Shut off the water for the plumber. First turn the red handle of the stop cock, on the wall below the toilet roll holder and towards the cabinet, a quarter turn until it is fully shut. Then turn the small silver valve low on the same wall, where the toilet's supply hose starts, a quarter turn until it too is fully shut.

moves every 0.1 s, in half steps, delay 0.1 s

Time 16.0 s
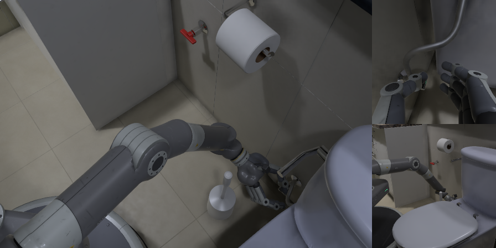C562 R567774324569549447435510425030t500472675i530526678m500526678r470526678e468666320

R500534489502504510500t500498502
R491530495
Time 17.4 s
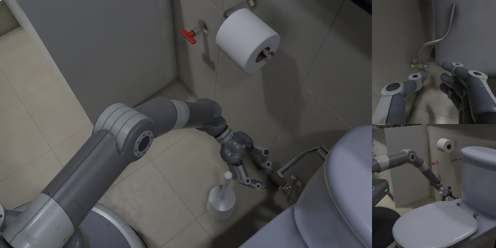C562 R551764339566553446433508426031t500471676i530526678m500526678r470526678e461655326

R492498507
R498500501
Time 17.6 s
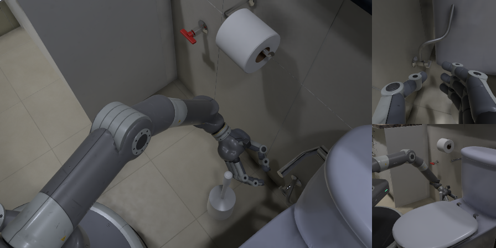C562 R550764341566553446433508426031t500471676i530526678m500526678r470526678e460655327

hold
R500500500
hold
R499498503t500496500i500504500m500504500r500504500
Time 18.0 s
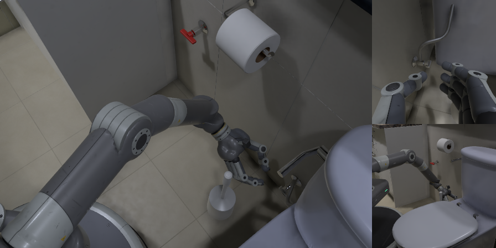C562 R549764341565553446433508426031t500471676i530526678m500526678r470526678e460655327

R491486510t500487500i500513500m500513500r500513500e503486501
R480472521501500502500t500481500i500519500m500519500r500519500
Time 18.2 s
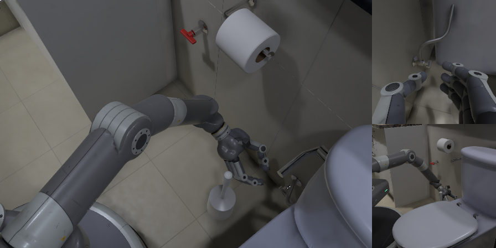C562 R549763341565553446433508426035t500469676i530528678m500528678r470528678e460655327

R473458530t500484500i500516500m500516500r500516500
R466450539501500502500
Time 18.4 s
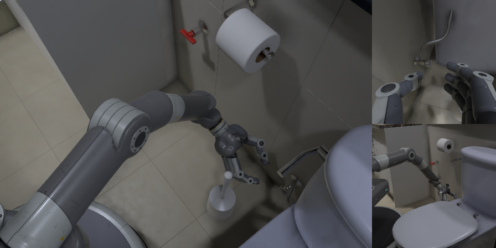C562 R546759344565554446433508426059t500458676i530541678m500541678r470541678e460652327

R459442544503500503500
R457442545
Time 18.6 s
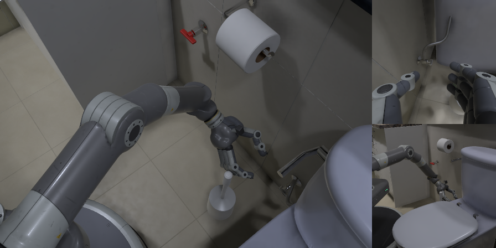C562 R542754349565554447433508426069t500453676i530546678m500546678r470546678e457647328

R462446541501500504500
R469456536
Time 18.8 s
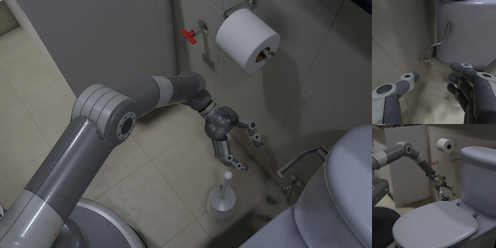C562 R538747354565556448433508426071t500452676i530546678m500546678r470546678e454642329

R478464526501502502500
R484476519
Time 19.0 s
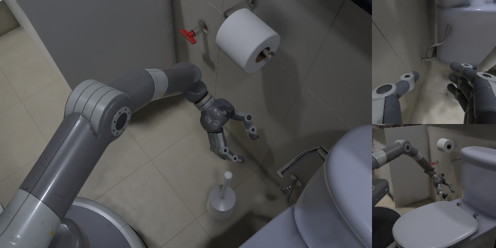C562 R535742357564557448433507426071t500452676i530546678m500546678r470546678e452638330

R493486509
hold
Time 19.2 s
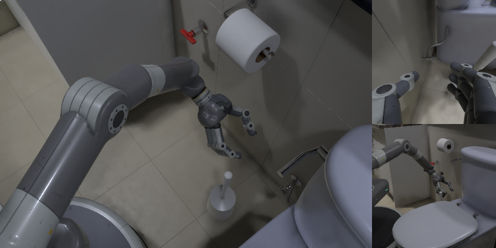C562 R533740359563557448433507426071t500452676i530546678m500546678r470546678e451637330

hold
hold
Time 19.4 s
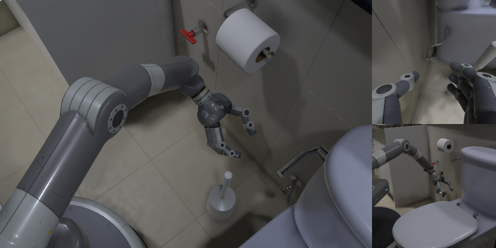C562 R533740359563557448433507426071t500452676i530546678m500546678r470546678e451637330

hold
hold
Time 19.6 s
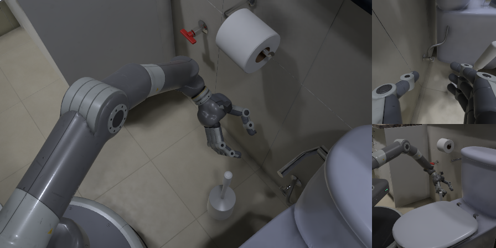C562 R533740359563557448433507426071t500452676i530546678m500546678r470546678e451637330

hold
hold
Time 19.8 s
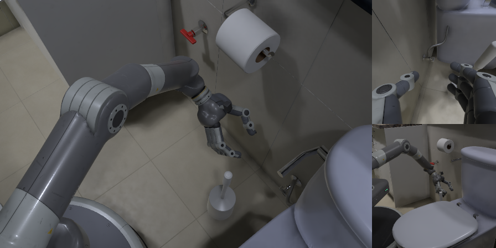C562 R533740359563557448433507426071t500452676i530546678m500546678r470546678e451637330

hold
hold
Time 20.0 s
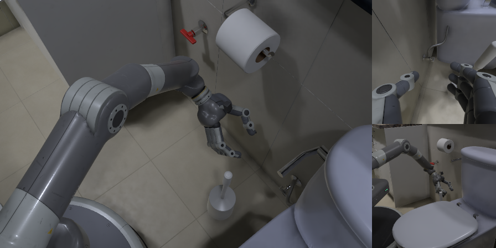C562 R533740359563557448433507426071t500452676i530546678m500546678r470546678e451637330

done
